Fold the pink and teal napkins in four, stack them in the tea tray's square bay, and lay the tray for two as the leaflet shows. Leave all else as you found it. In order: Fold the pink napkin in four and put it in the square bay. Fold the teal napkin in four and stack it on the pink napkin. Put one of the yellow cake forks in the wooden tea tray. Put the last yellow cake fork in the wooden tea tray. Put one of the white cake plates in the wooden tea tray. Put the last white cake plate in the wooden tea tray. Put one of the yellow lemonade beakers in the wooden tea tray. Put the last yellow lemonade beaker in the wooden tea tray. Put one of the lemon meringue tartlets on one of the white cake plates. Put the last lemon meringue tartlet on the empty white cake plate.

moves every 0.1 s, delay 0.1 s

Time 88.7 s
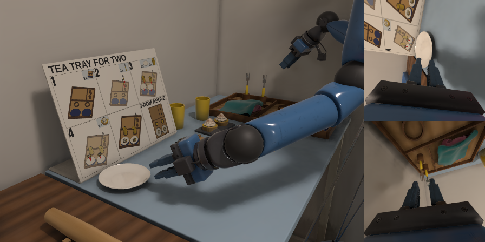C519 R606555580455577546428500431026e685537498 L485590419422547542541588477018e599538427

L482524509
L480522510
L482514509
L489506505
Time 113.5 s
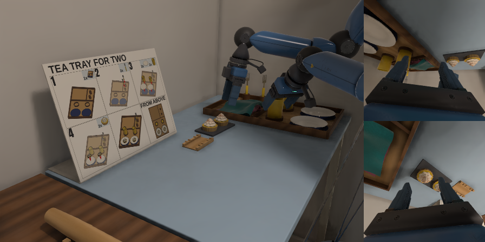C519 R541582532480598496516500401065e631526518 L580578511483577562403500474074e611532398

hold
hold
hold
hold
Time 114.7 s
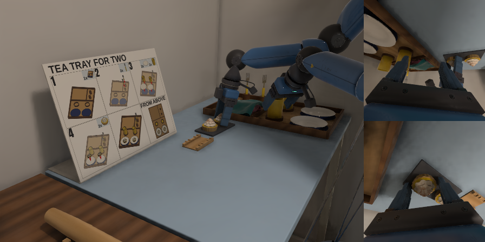C519 R537599531479598496517500401065e625522518 L580578511483577562403500474074e611532398

R500500500500500500496
R500500500500500500508
hold
R500499500500500500497
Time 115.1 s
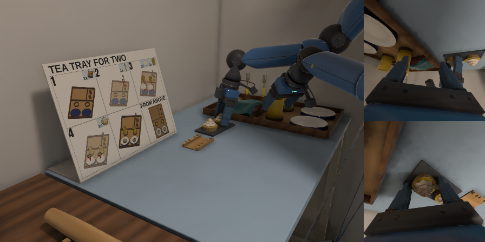C519 R537599531479598496517500401065e625522518 L580578511483577562403500474074e611532398

hold
hold
R500500500
hold
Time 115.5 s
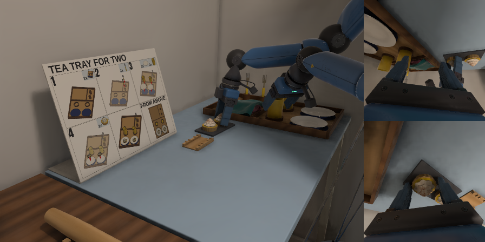C519 R537599531479598496517500402063e625522518 L580578511483577562403500474074e611532398

R500500500500500500497
hold
R500500500500500500497
hold
hold
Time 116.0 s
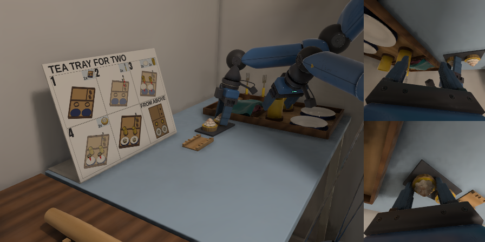C519 R537599531479598496517500401054e625522518 L580578511483577562403500474074e611532398

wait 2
R500488500
R502475501500501500500
R511461507500505500500
R523454514500511500500
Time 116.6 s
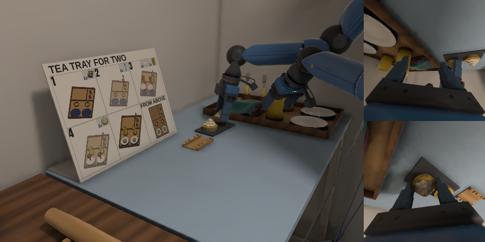C519 R537594531479598496517500401054e627523518 L580578511483577562403500474074e611532398

R536461522500518500500
R548474529500524499500
R555483531500527499500
R557488530500528500500
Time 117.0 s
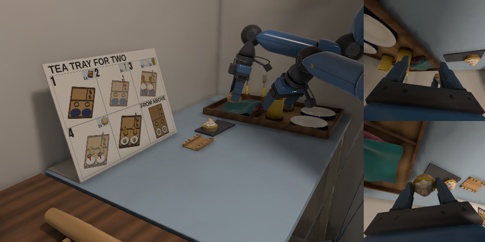C519 R552577540479598502491500400054e641531518 L580578511483577562403500474074e611532398

R559492528500528500500
R561495525500528499500
R563497521500528499500
R563499518500527499500
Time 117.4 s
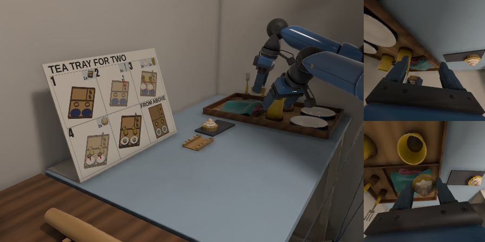C519 R574573551480598509456500410054e659536515 L580578511483577562403500474074e611532398

R564503514500527499500
R566506510500528499500
R566508506500528500500
R565511504500527500500
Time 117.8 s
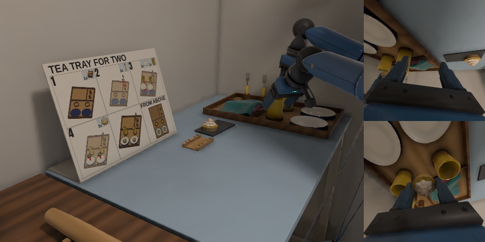C519 R606574559487598516420499440054e678538507 L580578511483577562403500474074e611532398

R563518501500526499500
R557526500501524499500
R541535499501516499500
R524539499500508499500
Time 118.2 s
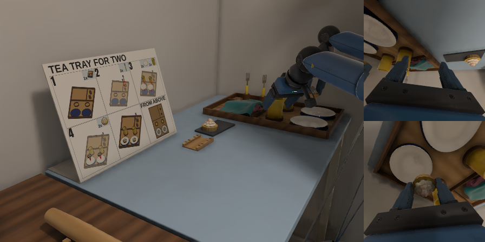C519 R632581559494598520403499474054e692535492 L580578511483577562403500474074e611532398

R510526500
R503509500
hold
hold
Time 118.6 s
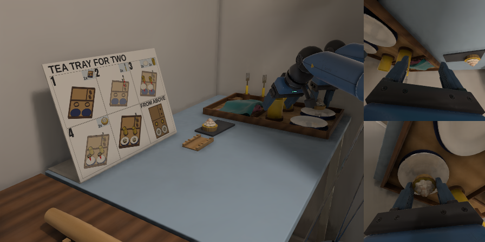C519 R639592559496598520402500481054e694533487 L580578511483577562403500474074e611532398

R501506500
R501512500
R500513500
R500511500500500500512
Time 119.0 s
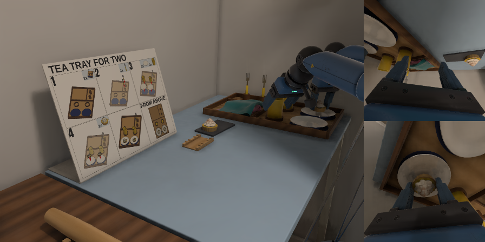C519 R639595559496598520402500481054e694533487 L580578511483577562403500474074e611532398

R500506500
hold
hold
hold
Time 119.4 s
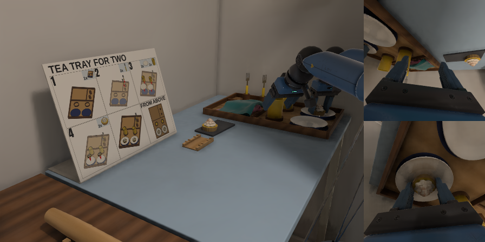C519 R639598559496598520402500481059e694533487 L580578511483577562403500474074e611532398

R500500500
hold
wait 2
R500483499 L501500483500498500500
R499466497 L502500466500496500500
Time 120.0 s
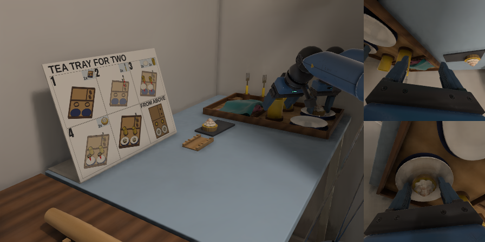C519 R639597559496598520402500481066e694533487 L580578511483576562403500474074e611532398

R490457491501498500500 L502500458500496500500
R478455486501495500500 L502500460500497500500
R463465483501489500500 L502500475500498500500
R451479481501484501500
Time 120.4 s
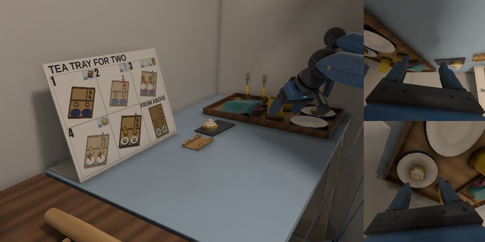C519 R634581556495598521403500478066e696533490 L581578495480577561405500469074e617525384

R444490480501482501500 L499500502
R441495480501482501500
R441497478502481501500
R442497477502481501500
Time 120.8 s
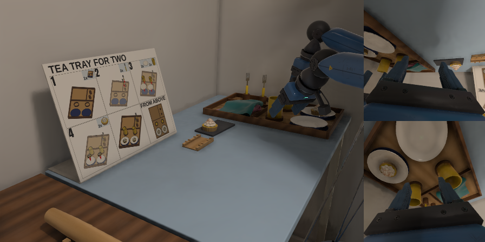C519 R611574547489597522411500454066e689537502 L581578493480577561405500468074e618524382

R442496477501481502500
R442496477501481502500
R442497478501481502500
R442497478501481502500
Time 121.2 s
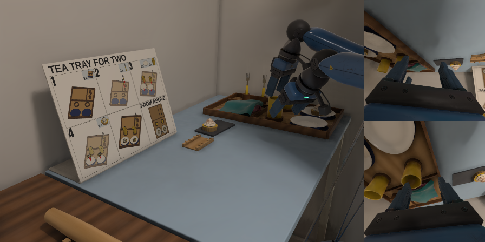C519 R583573536480596520430501429066e672538509 L581578493480577561405500468074e618524382

R442497478501481502500
R441497477501481502500
R442497476500481503500
R443499477500481503500
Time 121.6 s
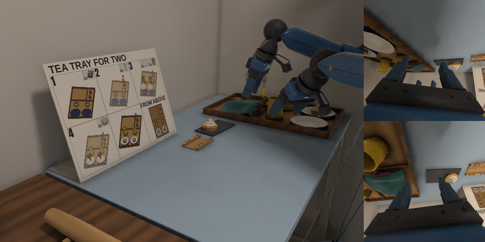C519 R558572527473595516453501412066e653535511 L581578493480577561405500468074e618524382

R443505478500482502500
R446513480500484502500
R458523486500489502500
R472530492
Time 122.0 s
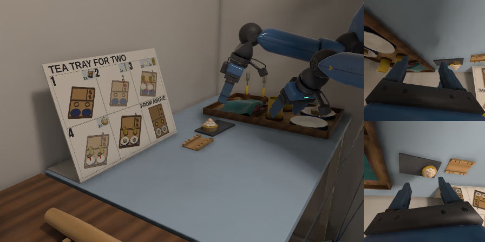C519 R536574519468594509474500403066e634528510 L581578493480577561405500468074e618524382

R487521497500498501500
R497507499
hold
hold
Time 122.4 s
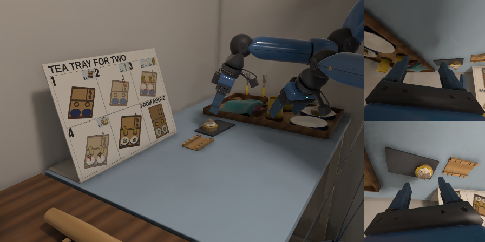C519 R529582517467594508479500402066e628525510 L581578493480577561405500469074e618524382

R495519501
R491537502
R491539502
R493529502
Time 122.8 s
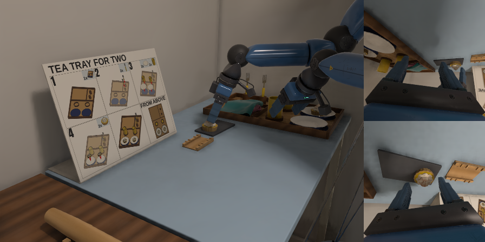C519 R526593517467594508479500402066e625523510 L581578493480577561405500468074e618524382

R496516501
hold
hold
R501500500500500500497
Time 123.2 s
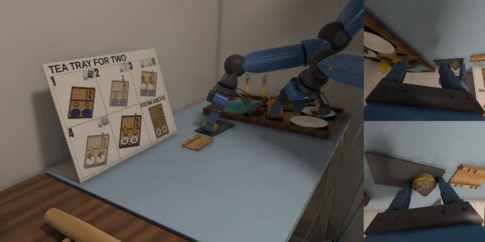C519 R525599517466594508479500402066e621520510 L581578493480577561405500469074e618524382

R500500500500500500496
R500500500500501500508
hold
R501500500500500500497
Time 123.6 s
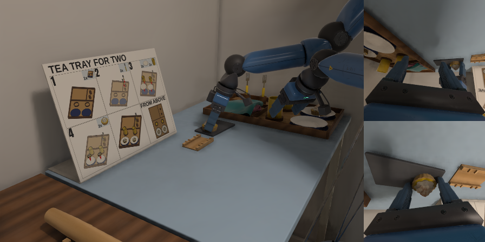C519 R525599517466594508478500402062e621520510 L581578493480577561405500469074e618524382

hold
R500500500
R500500500500500500497
hold
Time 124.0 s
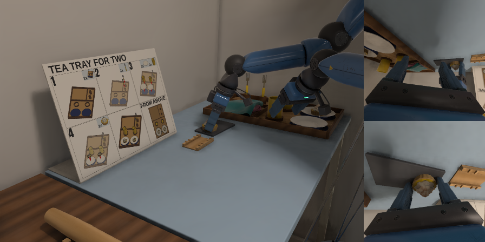C519 R525599517466594508478500402057e621520510 L581578493480577561405500469074e618524382

R500500500500500500497
hold
R500500500500500500497
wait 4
R500490500
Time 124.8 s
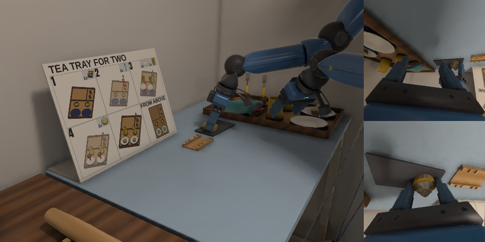C519 R525599517466594508478500402054e621520510 L581578493480577561405500469074e618524382

R502480500
R516475502
R534475504500501500500
R548482506500502500500
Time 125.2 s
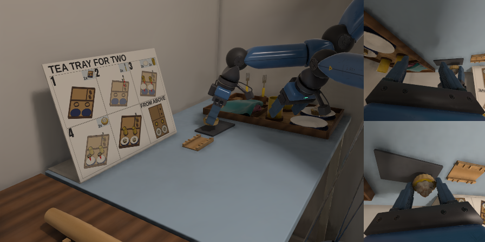C519 R528592518466594508478500402054e627524510 L581578493480577561405500469074e618524382

R555491507500502500500
R558497507500502500500
R558499506500502500500
R558500506500503499500
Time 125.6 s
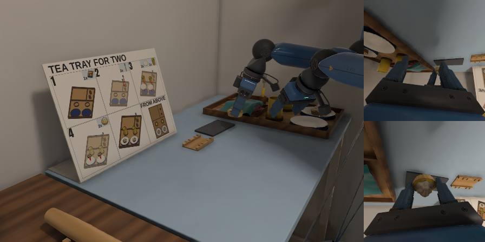C519 R551586520466594509475500403054e650534510 L581578493480577561405500469074e618524382

R558499507500503499500
R559499507500502500500
R559500507500502500500
R559500507500503499500
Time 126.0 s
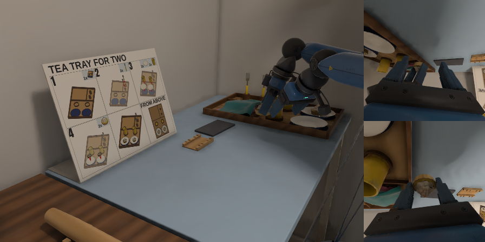C519 R576586523467594510472500404054e675538509 L581578493480577561405500469074e618524382

R558500507500503499500
R558502507500502500500
R557505506500502500500
R547512505
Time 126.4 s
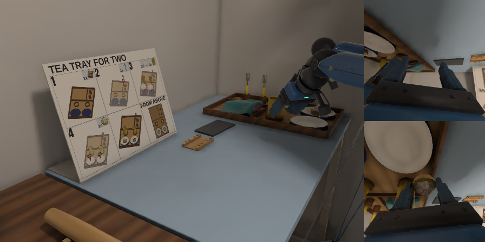C519 R602586526467594511468500405054e699534503 L581578493480577561405500469074e618524382

R534518504501501500500
R519514502
hold
hold
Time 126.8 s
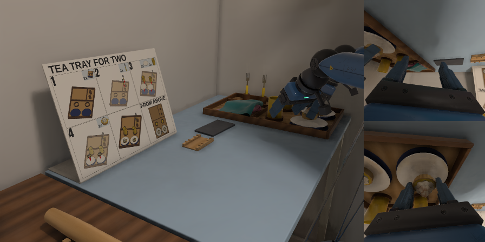C519 R618592527467594512467500406054e713529497 L581578493480577561405500469074e618524382

hold
hold
hold
R500506501
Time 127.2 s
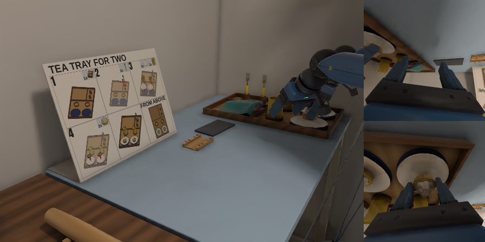C519 R617592528467594512467500406054e713529497 L581578493480577561405500469074e618524382

R500512502
R499513501
R500511500499500500512
R500507500
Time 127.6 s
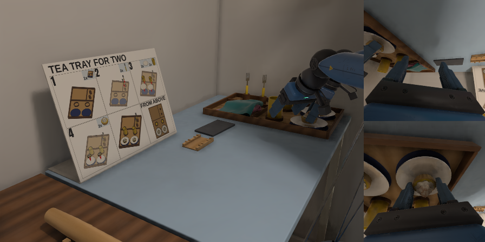C519 R617596528467594512467500406054e712529497 L581578493480577561405500469074e618524382

hold
hold
hold
hold
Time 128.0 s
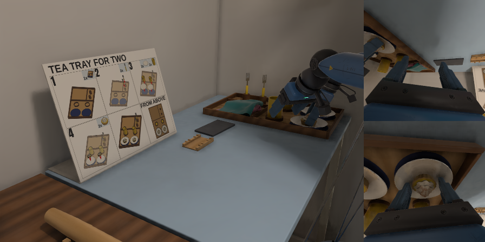C519 R617597528467594511467500406066e711529496 L581578493480577561405500469074e618524382

R502486499
R504471499
R505458498
R505451498
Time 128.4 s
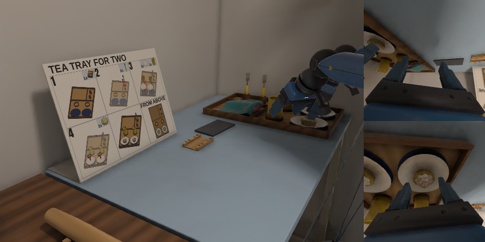C519 R618589528467594511467500406066e713529496 L581578493480577561405500469074e618524382

R505450498
R504455499
R502474499
R500492500
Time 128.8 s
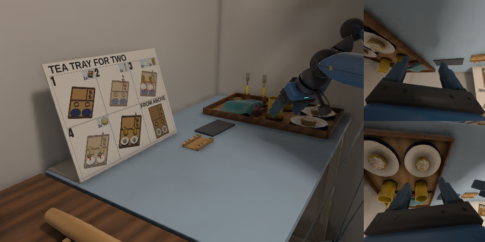C519 R620570527467594511467500406066e715528495 L581578493480577561405500469074e618524382

hold
hold
hold
hold
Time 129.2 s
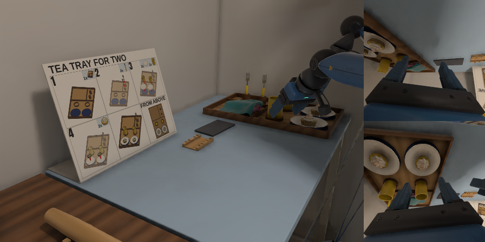C519 R620568527467594511467500406066e714528495 L581578493480577561405500469074e618524382

hold
hold
hold
hold
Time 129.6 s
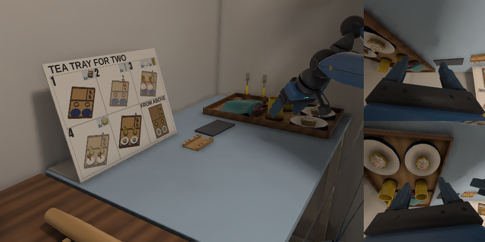C519 R620568527467594511467500406066e714528495 L581578493480577561405500469074e618524382

hold
hold
hold
hold
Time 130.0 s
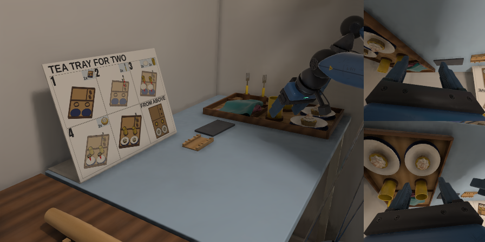C519 R620568527467594511467500406066e714528495 L581578493480577561405500469074e618524382

done
